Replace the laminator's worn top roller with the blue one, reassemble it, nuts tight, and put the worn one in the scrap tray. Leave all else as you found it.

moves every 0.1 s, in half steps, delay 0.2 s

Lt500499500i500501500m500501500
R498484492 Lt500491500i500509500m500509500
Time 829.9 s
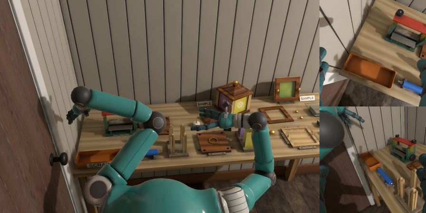C535 R536691493407519531534516593126t500425646i512574647m488574647e608753468 L415693511483579558591491540126t500575645i512426647m488426647e491682479

R497460478 Lt500488500i500512500m500512500
R496436464 Lt500489500i500511500m500511500
R497418454 Lt500492500i500511500m500511500
R495402448e513396519 Lt500494500i500511500m500511500
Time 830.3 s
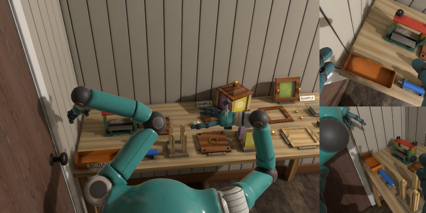C535 R536684489407519531534516593126t500425646i512574647m488574647e610744470 L415693511483579558591491540109t500564646i512438647m488438647e491682479

R493394444e507382514 Lt500494500i500504500m500504500
R493394442e506382504 Lt500494500i500504500m500504500
R493400444e506390492 Lt500501500i500501500m500501500
R495414452e498408492 Lt500494501i500510500m500510500e500500500
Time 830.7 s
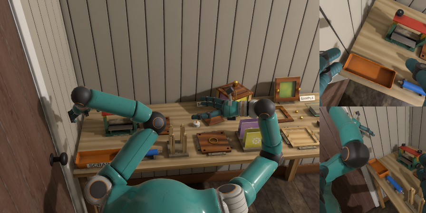C535 R534662477407520531534516593126t500425646i512574647m488574647e613720472 L415692511482579558591491540093t500556646i512446647m488446647e491682479

R496432462 Lt500499500i500502500m500502500
R497456476 Lt500498500i500501500m500501500
Lt500485499i500510500m500510500
Lt500498499i500498500m500498500
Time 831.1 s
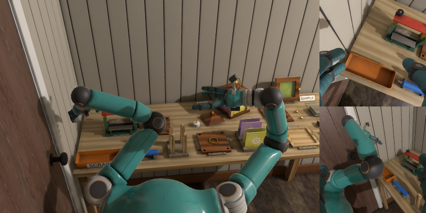C535 R534647468407520531534516593126t500425646i512574647m488574647e612703470 L415693511483579558591491540086t500554646i512451647m488451647e491682479

Lt500502499
R500500500
hold
B501499500
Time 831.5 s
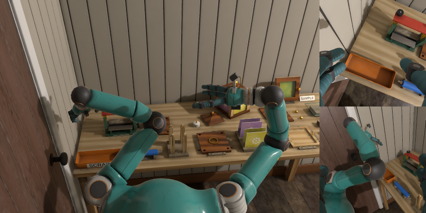C535 R534646468407519531534516593126t500425646i512574647m488574647e612703470 L415693511483579558591491540083t500550646i512450647m488450647e491682479

B505495501
B510490502
B516485503
B520481504
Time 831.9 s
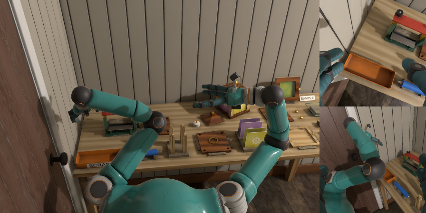C535 R534646469407519531534515593126t500425646i512574647m488574647e613703471 L416692512483579559591490540086t500552645i512449647m488449647e491682479

B524477505
B528473506
B532470507
B535467507
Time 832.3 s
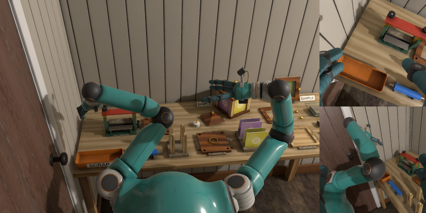C535 R545646479407519530533515593126t500425646i512574647m488574647e624703483 L426692520482579558590490542086t500552645i512449647m488449647e502682490

B536465508
B538464508
B539464508
B539463508
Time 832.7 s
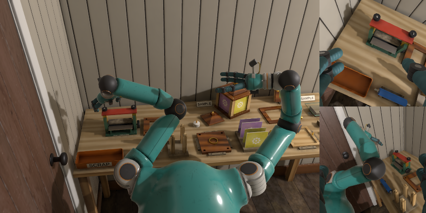C535 R558646493406519528531516594126t500425646i512574647m488574647e634703496 L438693531480579558590491543086t500552645i512449647m488449647e513682500

B538464508
B536465508
B534467507
B532469507
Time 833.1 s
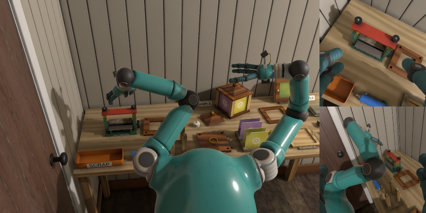C535 R575646512405519525528516595126t500425646i512574647m488574647e653703519 L454692547479579557588491546086t500552645i512449647m488449647e531682519

B529472506
B525476505
B521480504
B517485503
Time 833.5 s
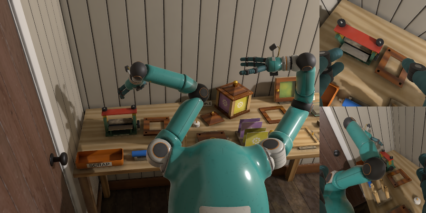C535 R586647525405519523526516595126t500425646i512574647m488574647e664703533 L465693558478579557588491547086t500552645i512449647m488449647e542682532

B512489503
B506494502
hold
hold
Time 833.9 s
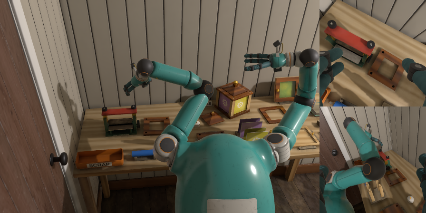C535 R591647531404519522526516595126t500425646i512574647m488574647e669703540 L469693563477579556587491548086t500552645i512449647m488449647e547682537

hold
hold
hold
hold
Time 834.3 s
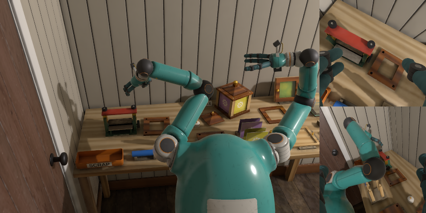C535 R590646530404519522526516595126t500425646i512574647m488574647e669703539 L469693562477579557587491548086t500552645i512449647m488449647e547682537

hold
L498506506491518510500
L495512512481538523500
L493518518472558535500
L491522520466574540500
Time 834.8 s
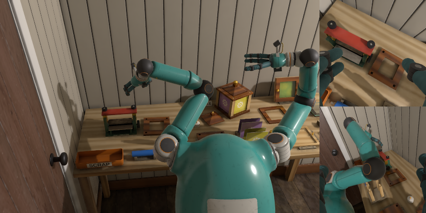C535 R591646530405519523526516595126t500425646i512574647m488574647e669703539 L468693563478581555592497540086t500552645i512449647m488449647e546682537

L489524521464586542500
L491526524464590542500e486492505
L491526526464592538500e484490505
L491526526464594536500e482492507
